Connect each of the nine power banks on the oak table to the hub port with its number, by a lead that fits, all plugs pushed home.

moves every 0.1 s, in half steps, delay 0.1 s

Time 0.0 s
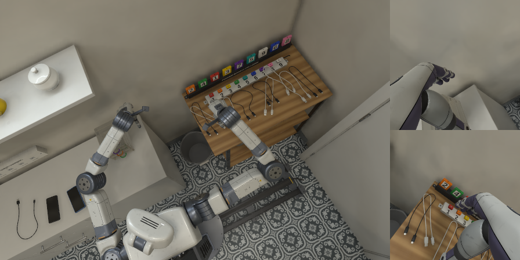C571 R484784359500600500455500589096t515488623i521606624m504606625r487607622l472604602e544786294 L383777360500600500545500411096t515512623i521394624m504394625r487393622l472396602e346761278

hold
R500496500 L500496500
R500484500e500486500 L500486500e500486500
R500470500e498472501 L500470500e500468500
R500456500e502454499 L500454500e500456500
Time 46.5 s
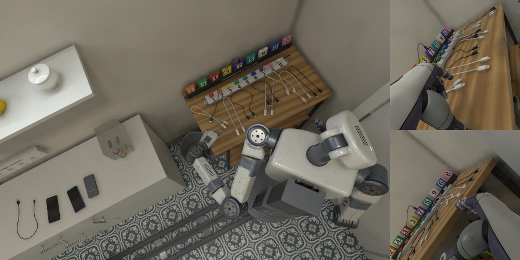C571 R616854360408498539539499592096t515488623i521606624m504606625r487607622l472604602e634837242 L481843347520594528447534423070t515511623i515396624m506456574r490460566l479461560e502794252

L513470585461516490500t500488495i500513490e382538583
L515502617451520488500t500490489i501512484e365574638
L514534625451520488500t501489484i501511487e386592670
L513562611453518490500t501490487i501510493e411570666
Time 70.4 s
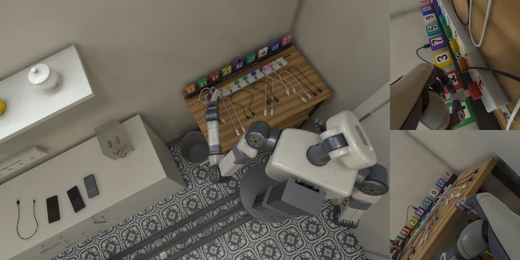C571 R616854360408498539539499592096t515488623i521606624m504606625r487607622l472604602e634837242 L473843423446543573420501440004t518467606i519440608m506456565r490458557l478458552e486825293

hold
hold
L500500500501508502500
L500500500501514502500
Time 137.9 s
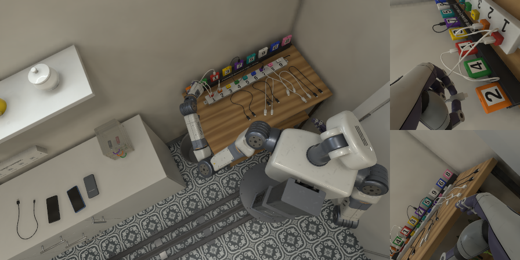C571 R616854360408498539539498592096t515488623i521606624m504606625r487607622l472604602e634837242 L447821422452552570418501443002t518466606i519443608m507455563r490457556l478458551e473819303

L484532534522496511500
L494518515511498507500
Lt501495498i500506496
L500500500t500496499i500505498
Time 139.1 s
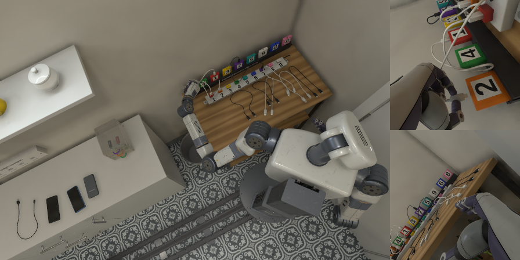C571 R616854360408498539539498592096t515488623i521606624m504606625r487607622l472604602e634837242 L442828430455540580415507448002t517466607i518443609m507455564r490457558l479459553e477824309

hold
hold
hold
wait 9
L500502500502498496500
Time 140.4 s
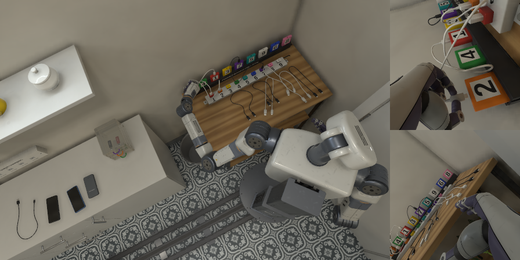C571 R616854360408498539539499592096t515488623i521606624m504606625r487607622l472604602e634837242 L442829430456542580414508449002t517466607i518443609m507455564r490457558l479459553e477824310

L502502499504496492500
L502502499502496493500
hold
hold
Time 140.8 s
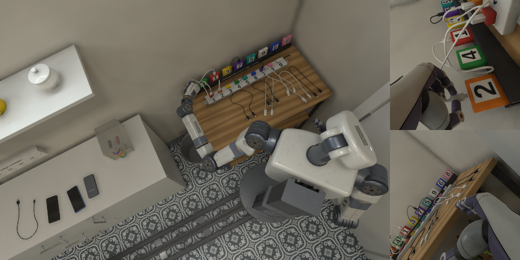C571 R616854360408498539539499592096t515488623i521606624m504606625r487607622l472604602e634837242 L442829430456542579416512447002t517466607i518443609m507455564r490457558l479459553e478825310

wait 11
L500502500
L500506500
L500508500
L500508500
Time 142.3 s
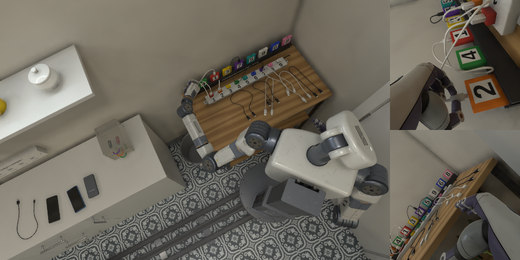C571 R616854360408498539539499592096t515488623i521606624m504606625r487607622l472604602e634837242 L442829430456542579416512447002t517466606i518443609m507455564r490457558l479459553e478825310

hold
Lt501495498i501506497m500500501
Lt501494497m499500500r500500499l500499499
Lt501493497i501507496m500500499
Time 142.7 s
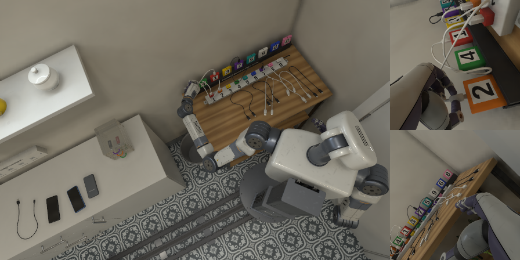C571 R616854360408498539539498592096t515488623i521606624m504606625r487607622l472604602e634837242 L442830429456542579416512447002t517466606i518443609m507455564r490457558l479459553e478825310

Li502508496r500500498
Lt502488494i503512493r500500499
Lt503483491i504517489
L498506501t503482490i501517488
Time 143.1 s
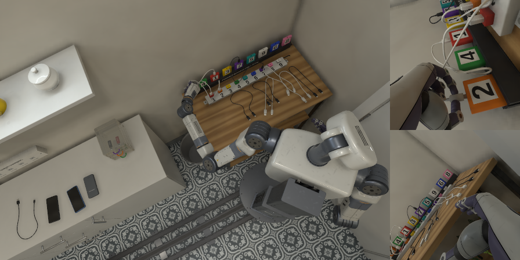C571 R616854360408498539539498592096t515488623i521606624m504606625r487607622l472604602e634837242 L442830429456542579416512447002t516466606i524443609m507455563r490457557l478458552e478825310

L497508500i497516489
L497510500t503486493i501514491m500500499r499499499l500500499
L497512500t504485492i502515490
L497516500t505484491i503517489
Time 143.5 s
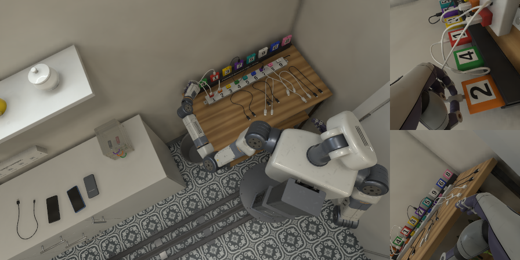C571 R617854360408498539539498592096t515488623i521606624m504606625r487607622l472604602e634837242 L442831429456542579416512447002t515466606i519443609m507455563r490457556l478458551e479825310

L496520501t505482490i504518488
L496518501
L496516501
L497514500
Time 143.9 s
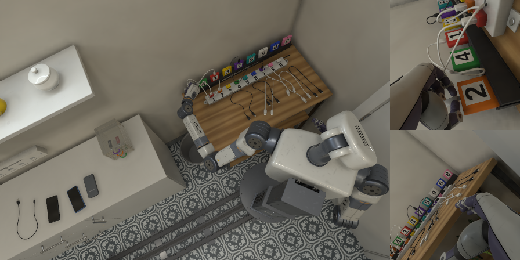C571 R617854360408498539539498592096t515488623i521606624m504606625r487607622l472604602e634837242 L442833429456542579416512447002t516466607i518443609m507455562r489457556l478458551e479826310

hold
hold
hold
hold
